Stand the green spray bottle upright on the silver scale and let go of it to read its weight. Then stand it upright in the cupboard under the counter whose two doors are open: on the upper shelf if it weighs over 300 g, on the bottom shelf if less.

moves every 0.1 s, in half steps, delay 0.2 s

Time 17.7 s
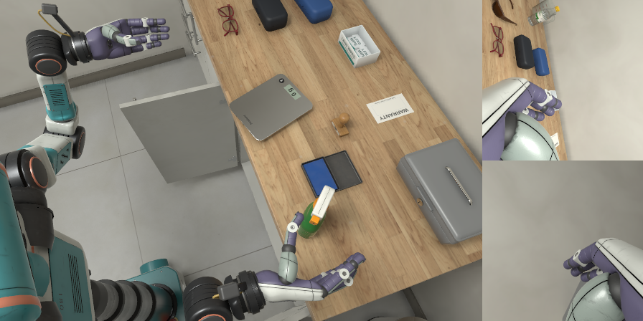C565 R531635279556491582583514445093t515490622i521603619m504605623r487605619l472601598e482697199 L449630390596483476471457414093t515510622i521397619m504395623r487394619l472399598e369705366

hold
L504502499
L511508497501502501500
L523516492506506503500
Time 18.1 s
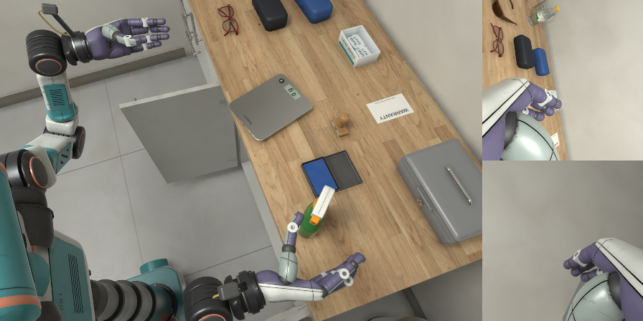C565 R532635279556491582583514445093t515490622i521603619m504605623r487605619l472601598e482697199 L449630390596483476471457414093t515510622i521397619m504395623r487394619l472399598e369705366

L535526488508510506500
L551538481511512509500
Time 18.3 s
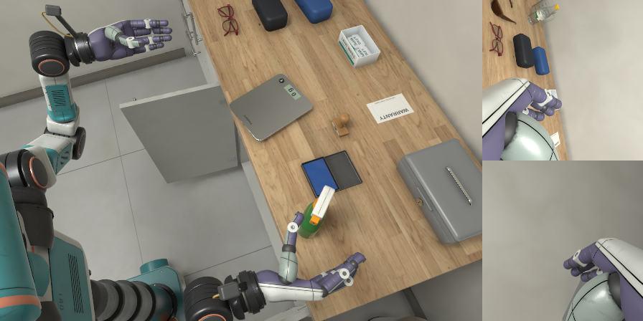C565 R532635279556492582583514445093t515490622i521603619m504605623r487605619l472601598e482697199 L452632389595484474469459414093t515510622i521397619m504395623r487394619l472399598e369705366

L564548474513512510500
L571554467514512511500
